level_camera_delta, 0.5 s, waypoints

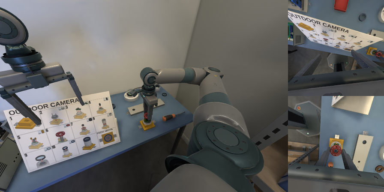R 23 454 411, 0 100 0, -39 0 92, 48. L -313 264 260, 0 100 0, 72 0 70, 128. Base. Camera 553, 0 60 80, 100 0 0

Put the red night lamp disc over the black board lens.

R500514500500501500495 L500500500500500500500 B500500500
